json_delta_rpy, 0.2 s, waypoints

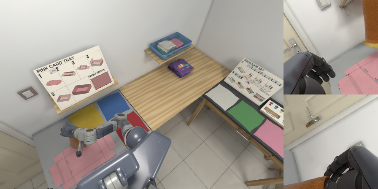R 505 -68 338, 53 -14 -83, 79 43 44, 0, tips 15 43 122, 21 56 125, 4 56 124, -12 53 122, -28 55 109. L 423 253 120, 42 -41 -81, -73 37 -57, 35, tips 15 -22 124, 21 -72 125, 4 -72 125, -13 -73 122, -28 -75 109. Base. Camera -48 -7 1225, 28 -51 -81, -86 -51 2

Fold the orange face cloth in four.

{"right": {"position": {"x": -0.1, "y": 0.1, "z": 0.1}, "thumb": {"thumb_x": 1.3, "thumb_y": 10.4, "thumb_z": -4.7}, "index": {"index_x": -0.9, "index_y": -7.0, "index_z": -2.6}, "middle": {"middle_x": 0.1, "middle_y": 0.3, "middle_z": -0.2}, "ring": {"ring_x": 0.0, "ring_y": -0.1, "ring_z": 0.0}, "little": {"little_x": 0.1, "little_y": 0.0, "little_z": 0.0}}, "left": {"position": {"x": 0.0, "y": -0.1, "z": 0.0}, "thumb": {"thumb_x": 0.1, "thumb_y": 0.2, "thumb_z": 0.0}, "index": {"index_x": 0.0, "index_y": -0.1, "index_z": 0.0}, "middle": {"middle_x": 0.1, "middle_y": 0.9, "middle_z": -0.1}, "ring": {"ring_x": 0.0, "ring_y": 0.9, "ring_z": -0.1}, "little": {"little_x": -0.2, "little_y": 0.9, "little_z": 0.0}}, "base": {"forward": 0.5, "left": 0.0, "turn_left": 0.0}}
